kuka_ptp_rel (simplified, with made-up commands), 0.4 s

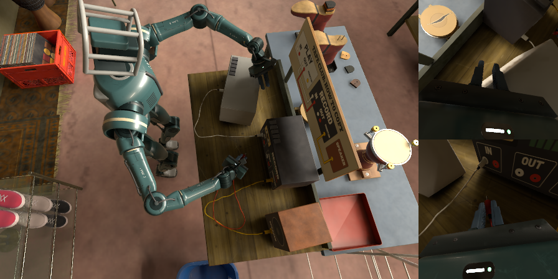R joints 69 67 -85 92 -57 33 -53, 552 -263 67, 49 64 -59, 80 -61 0, 13. L joints 98 26 -104 61 -60 50 -31, 668 92 163, 35 -53 -78, -84 -55 0, 20. Torso joints 449. Base. Camera 385 -591 1215, 0 35 -94, 100 1 0

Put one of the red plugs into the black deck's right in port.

R: PTP_REL {A1 12.77, A2 -3.36, A3 -16.13, A4 6.75, A5 -35.52, A6 -12.11, A7 47.76}
R: GRIP(0.4)
L: PTP_REL {A1 0.06, A2 -0.02, A3 0.00, A4 -0.01, A5 0.01, A6 0.06, A7 0.04}
L: GRIP(20.3)
